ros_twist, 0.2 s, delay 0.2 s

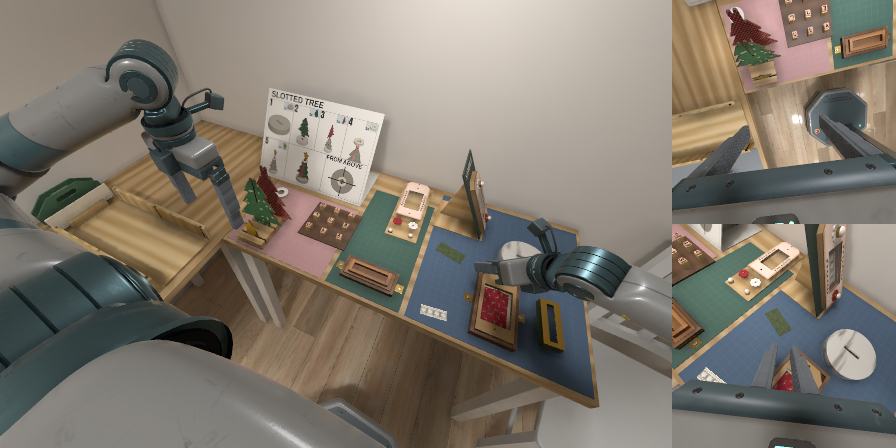R 625 -99 80, 44 37 -82, 64 -77 0, 24. L 325 460 262, 0 0 -100, 0 -100 0, 128. Base. Camera 121 41 669, 56 33 -76, 51 -86 0

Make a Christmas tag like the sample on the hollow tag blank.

right_twist: {linear: {x: 0.088, y: 0.092, z: -0.010}, angular: {x: 0.01, y: -0.06, z: 0.94}}
right_gripper: {position: 0.024}
left_twist: {linear: {x: 0.000, y: 0.000, z: 0.000}, angular: {x: 0.00, y: 0.00, z: 0.00}}
left_gripper: {position: 0.128}
cmd_vel: {linear: {x: 0.000, y: 0.000}, angular: {z: 0.00}}
